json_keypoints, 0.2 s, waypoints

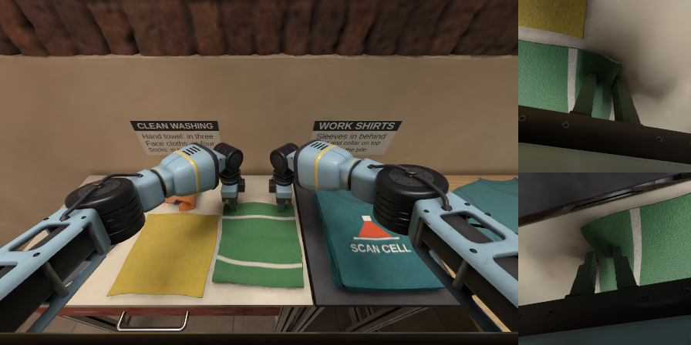R 565 -77 834, -10 0 -99, -99 0 10, 23. L 569 91 834, -10 -1 -100, 100 -1 -10, 24. Base. Head 0 44. Camera 138 0 1411, 72 0 -69, 0 -100 0
{"right": {"points": [577.3, -78.0, 953.6, 586.5, -77.5, 832.1, 543.6, -77.4, 836.5]}, "left": {"points": [580.3, 91.6, 953.6, 590.5, 90.4, 832.0, 546.9, 91.0, 836.3]}, "base": [0.0, 0.0, 0.000], "head": [-0.001, 0.766]}

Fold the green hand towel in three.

{"right": {"points": [571.0, -78.0, 951.7, 575.8, -77.5, 830.6, 542.3, -77.4, 833.9]}, "left": {"points": [573.3, 91.6, 950.6, 578.4, 90.5, 829.5, 545.0, 91.0, 832.8]}}
